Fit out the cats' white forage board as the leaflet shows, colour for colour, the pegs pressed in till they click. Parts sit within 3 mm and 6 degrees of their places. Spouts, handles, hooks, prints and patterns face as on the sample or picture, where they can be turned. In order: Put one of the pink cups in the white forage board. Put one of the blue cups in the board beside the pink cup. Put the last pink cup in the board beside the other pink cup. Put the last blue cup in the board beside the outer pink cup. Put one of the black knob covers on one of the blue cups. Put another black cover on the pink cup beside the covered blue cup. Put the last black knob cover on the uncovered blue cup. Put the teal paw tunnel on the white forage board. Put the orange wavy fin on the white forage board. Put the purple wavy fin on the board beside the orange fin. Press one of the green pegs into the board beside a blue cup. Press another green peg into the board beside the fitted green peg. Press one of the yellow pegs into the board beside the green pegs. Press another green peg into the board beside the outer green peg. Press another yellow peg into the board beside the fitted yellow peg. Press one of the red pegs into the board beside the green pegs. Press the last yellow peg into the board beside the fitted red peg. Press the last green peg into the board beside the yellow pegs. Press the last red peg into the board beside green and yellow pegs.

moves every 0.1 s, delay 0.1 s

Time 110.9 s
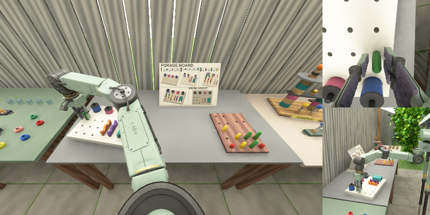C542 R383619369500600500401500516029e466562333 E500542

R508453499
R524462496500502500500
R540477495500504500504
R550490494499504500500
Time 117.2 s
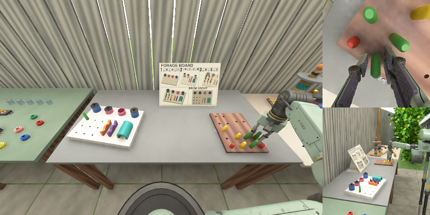C542 R625627340500600500434500576027e589571257 E500542

hold
hold
hold
hold
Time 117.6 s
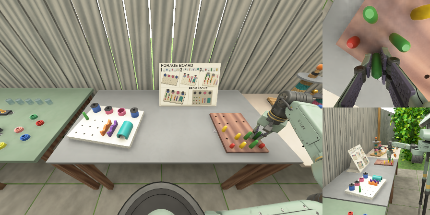C542 R625627340500600500434500575015e589571257 E500542

R500486500
R500471500
R499457500
R496452500500499500500
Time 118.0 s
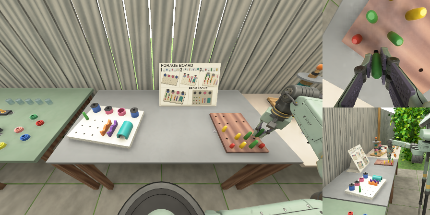C542 R625618340500600500434500576015e589568257 E500542

R486452502500498500500
R474459504500497500500
R461472506500496500500
R451487506500497501500
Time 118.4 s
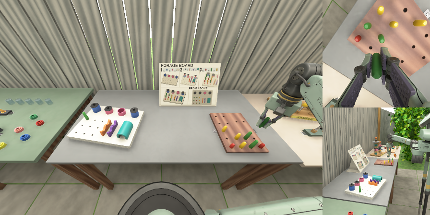C542 R617599341501600500432500573015e587557258 E500542

R448498506500497501500
R447502507500497501500
R446503508500497501500
R446503507500497501500
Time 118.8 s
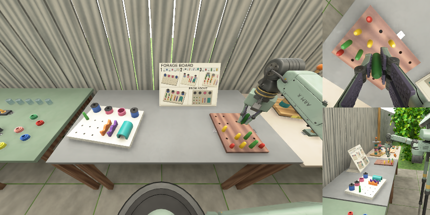C542 R594598343501600500428500570015e586555255 E500542

R445503507500496501500
R446503507500496501500
R447504508499497501500
R445504508499497501500
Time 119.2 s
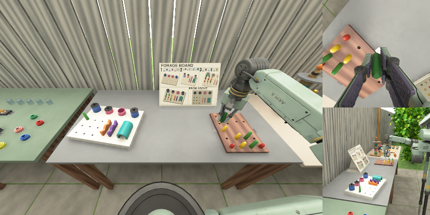C542 R570599346501600500425500566015e586554257 E500542

R446503507500497501500
R446502507501497501500
R446502507500496501500
R447503507500496500500e491491528
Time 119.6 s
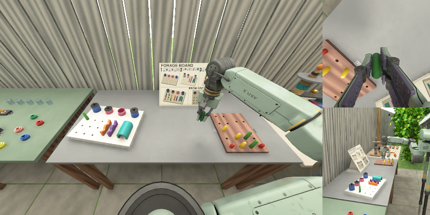C542 R546600349500600500422500562015e584552267 E500542

R445503508500497500500
R445503507500497501500
R448503507500497501500
R448503507500497501500
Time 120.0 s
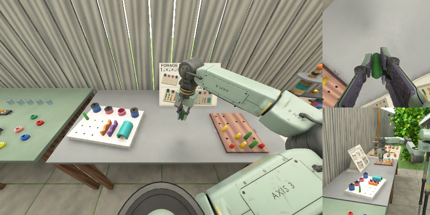C542 R522601352501600500418501558015e580549280 E500542

R447502507500496501500
R446502507500496500500
R446503508501497500500
R447503508501497501500
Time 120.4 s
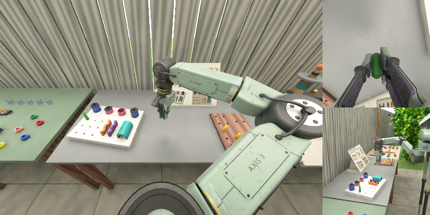C542 R499603355501600499416501553015e570546297 E500542

R447502507500497501500e471509540
R447502507500497501500e469512539
R447503507500496501500
R447503507501496500500
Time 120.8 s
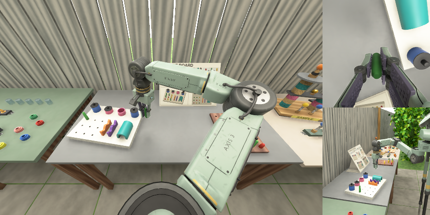C542 R475604357500600499413500549015e557548314 E500542

R447502507501497500500
R446503507501497500500
R446503507500497501500
R448502507500497501500
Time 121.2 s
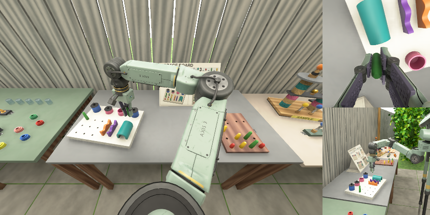C542 R451605360501600500411501545015e537548327 E500542

R447502507501496501500
R446503507501496501500
R448503507501497500500
R447503507501497500500
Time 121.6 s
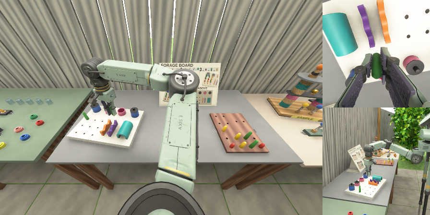C542 R427606363500600499408501540015e516549335 E500542

R447503507501497501500
R447506507500496501500
R453514507
R459521506501497501500
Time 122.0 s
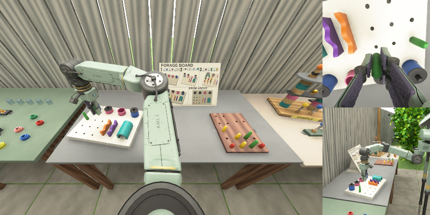C542 R404608366501600499407501536015e492552337 E500542

R474525504501497501500
R489524503
R498514502
hold
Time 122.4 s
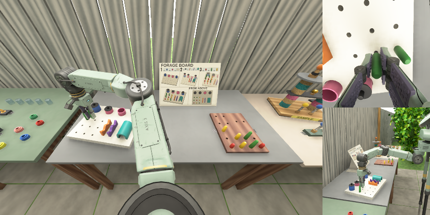C542 R395618367500600500406500533015e480558337 E500542

R501500500
hold
hold
R501503500
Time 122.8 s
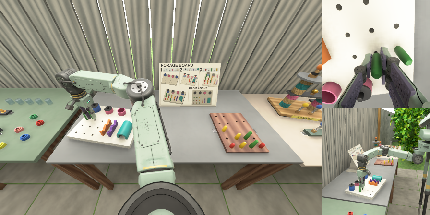C542 R395619367500600500406500533015e480559337 E500542

R502506500
R502510500
R501512500
R500515500
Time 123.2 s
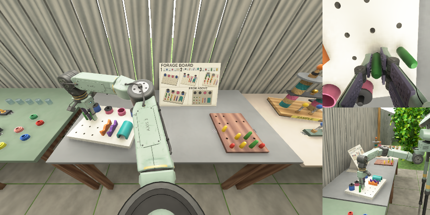C542 R395621367500600500406500533015e481560338 E500542

R500518500
R501517500
hold
R501507500
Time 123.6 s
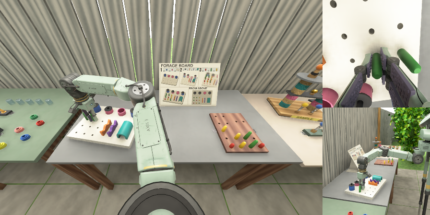C542 R395624367499600501406499533015e481562338 E500542

R501500500
R501499500
hold
hold
R501498500500500499514
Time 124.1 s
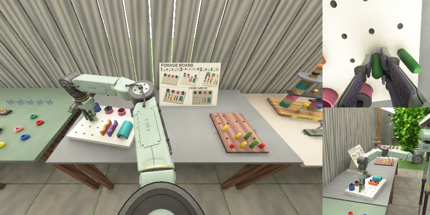C542 R395624367499600500406499533015e481561338 E500542

hold
hold
hold
hold
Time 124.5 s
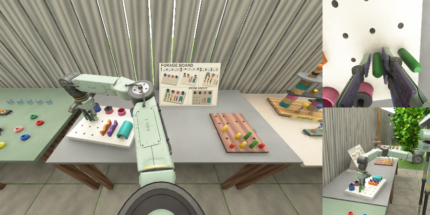C542 R395623367500600500406500533025e481561338 E500542

hold
R500493500
R500480500
R499465500
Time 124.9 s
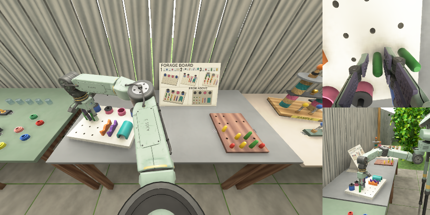C542 R395622367500600500406500533029e481561338 E500542

R499453500
R508453499
R521458498
R536473497500500500504
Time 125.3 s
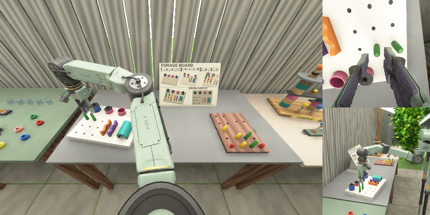C542 R396604367500600500406500533029e481552336 E500542

R547489496
R554500496
R556503495
R555504495
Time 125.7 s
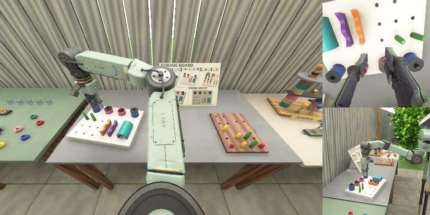C542 R416597365500600501406499533033e501547336 E500542

R556505495e553497489
R555505495
R556504495
R555504495
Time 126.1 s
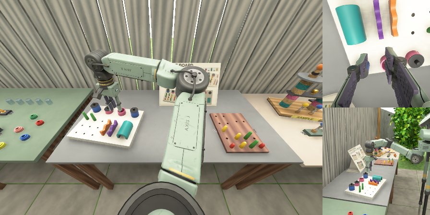C542 R440599364500600501406499533033e525546332 E500542

R556504495
R556504495
R555504495
R556504495
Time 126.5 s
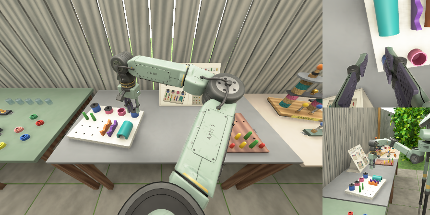C542 R464600362500600501406499533033e546548322 E500542

R555504495
R555504495
R554504495
R555504495
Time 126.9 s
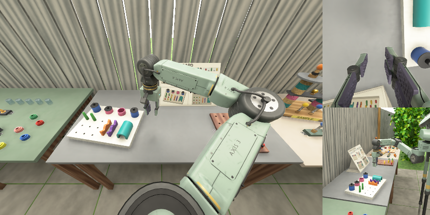C542 R489602360499600501406499533033e563552309 E500542

R555503495
R554503495
R556504495
R555504495
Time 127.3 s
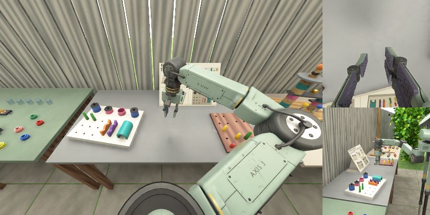C542 R513603358499600500406499533033e576556293 E500542

R555504495e515505467
R554504495
R555504495
R556503495
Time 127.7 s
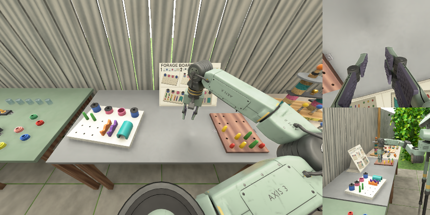C542 R537605356500600500406499533033e583560279 E500542

R556503495
R555504495
R554504495
R555505495
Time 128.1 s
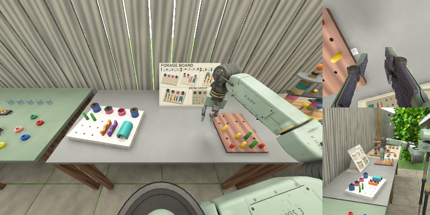C542 R561607354499600500406499533033e586563268 E500542

R552507495
R542511497
R529515498
R515513499
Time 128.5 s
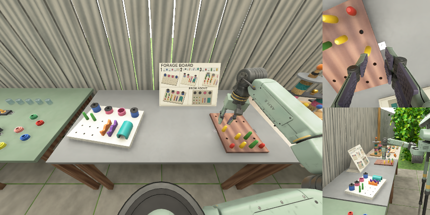C542 R584610352499600500406499533033e588566263 E500542

R506506500
hold
hold
hold
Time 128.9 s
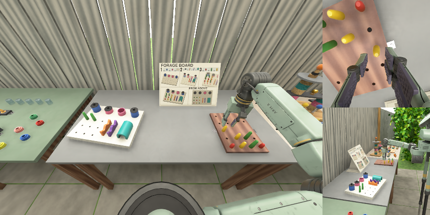C542 R588613352500600500406500533033e588567262 E500542

R499512500
R499523500
R500526500
R500523500
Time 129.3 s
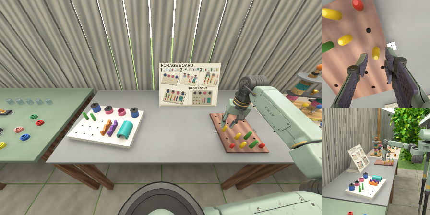C542 R588618352500600500406500533033e588570262 E500542

R500518499
R500512499500500500467
R500506500
hold
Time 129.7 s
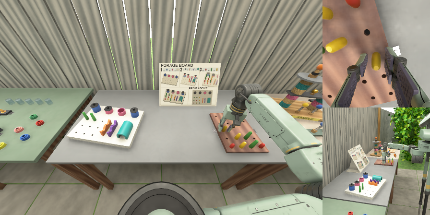C542 R588626351500600500406500533033e589574261 E500542

hold
R500500500
hold
hold
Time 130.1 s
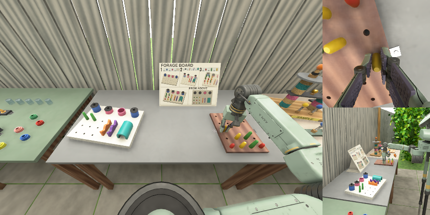C542 R588627351500600500406500533015e589574261 E500542

hold
hold
R500487500
R497474500
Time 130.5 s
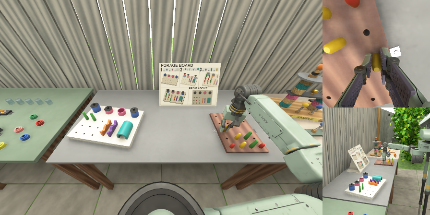C542 R588627351500600500406500533015e589574261 E500542

R484469501
R469473503
R456482505
R450491505
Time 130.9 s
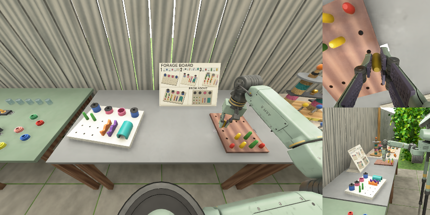C542 R580615352500600500406500533015e588568263 E500542

R447495504
R447497504
R447498505
R448498505
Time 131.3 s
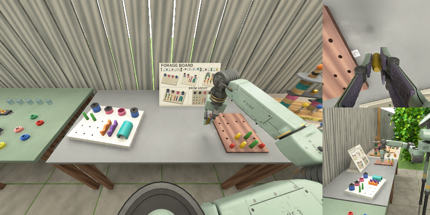C542 R558612354501600500406501533015e587565269 E500542

R447497505
R446497505
R447497505
R447497505
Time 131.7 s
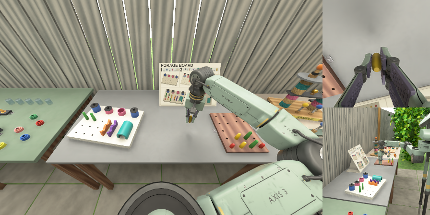C542 R534611356501600500406501533015e583562281 E500542

R447497504
R448497505
R447497505
R447497504
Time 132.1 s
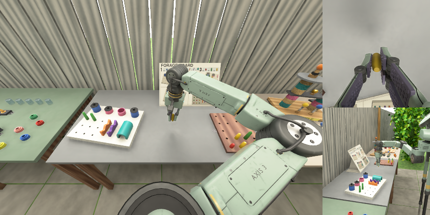C542 R511609357501600500406501533015e575559295 E500542

R446497504
R448498505
R448498505
R447497505
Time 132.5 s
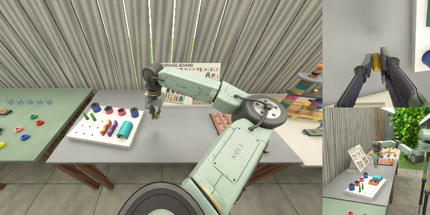C542 R487608359501600500406501533015e563555311 E500542

R447496505
R448497504
R447498504
R448497505
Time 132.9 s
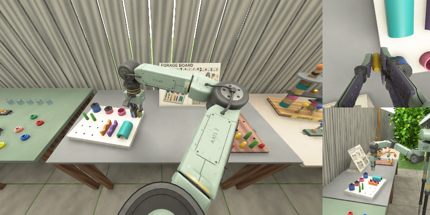C542 R464607361500600500406500533015e546553324 E500542

R447496505
R447497505
R447498505
R448498505
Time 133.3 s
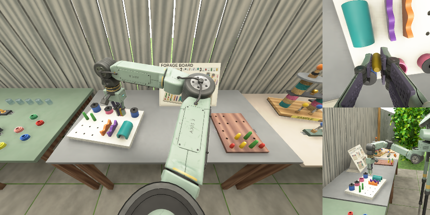C542 R440606363501600500406501533015e525551333 E500542

R447500505
R449505504
R457517504
R466527504
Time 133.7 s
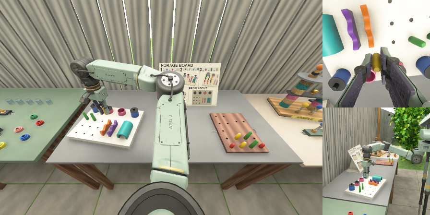C542 R417606364501600500406501533015e503552338 E500542

R480530503
R493525501
R500515500
R501505500
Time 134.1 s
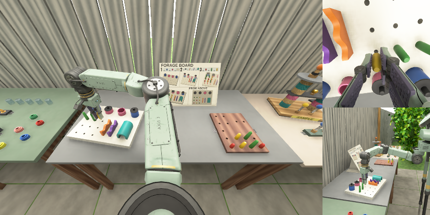C542 R407617365500600500406500533015e493558339 E500542

hold
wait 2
R501503500
R501506500
R501509500
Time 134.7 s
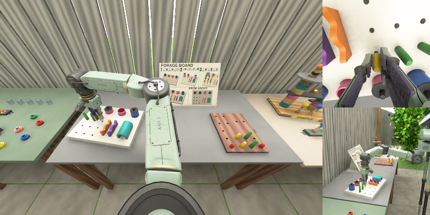C542 R407619365500600500406500533015e494559339 E500542

R501512501
R500515501
R500517500
R500517500
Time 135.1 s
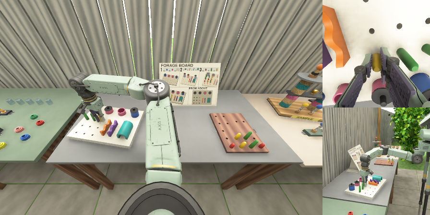C542 R407623365500600500406500533015e494561340 E500542

hold
R501507501
R501501501
R501499501
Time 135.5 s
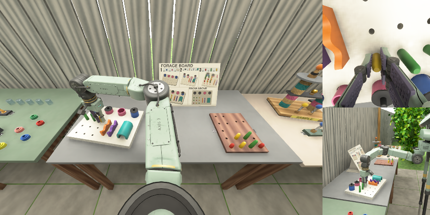C542 R407624365500600501406500533015e494562340 E500542

hold
hold
R500499500500500500514
hold
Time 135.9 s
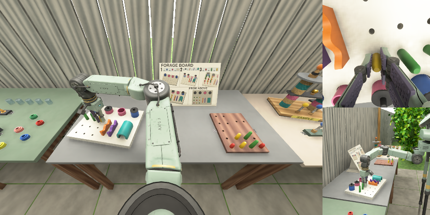C542 R407624365500600500406500533015e494561340 E500542

hold
hold
R500500500
hold
R500493500
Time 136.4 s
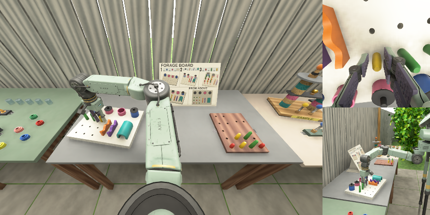C542 R408623365500600500406500533029e494561340 E500542

R500480500
R501466500
R503455500
R515459498500501500504
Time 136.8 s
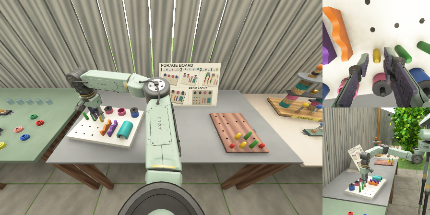C542 R408615365500600500406500533029e494557339 E500542

R535473495500503500500
R550488494500504499500
R553497493499504500500
R555501492499504500500
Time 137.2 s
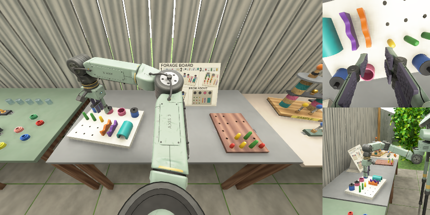C542 R421602364500600501407500536033e507550337 E500542

R554501492499504499500
R555501493499504499500
R554502493499504500500
R554502492499504500500
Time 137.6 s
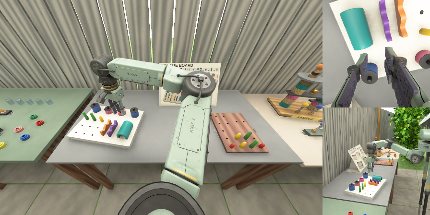C542 R445602361500600500409500542033e530550331 E500542

R555501492500504499500
R554501493500504499500
R553501493499504499500
R555502493499504500500
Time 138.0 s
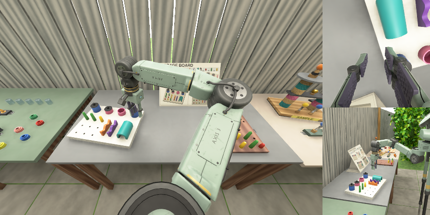C542 R468603358500600501412499547033e551551320 E500542

R554501492499504500500
R553501492499504499500
R553501493500504499500
R553501493500504499500
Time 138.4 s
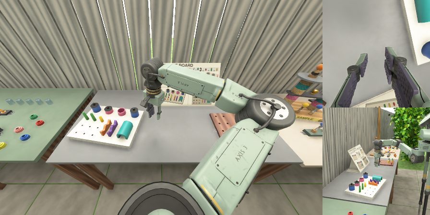C542 R492603354500600500415500552033e567554305 E500542

R553501493499503500500
R553500493499503500500
R554500493500504499500
R553501493500504499500e515503463
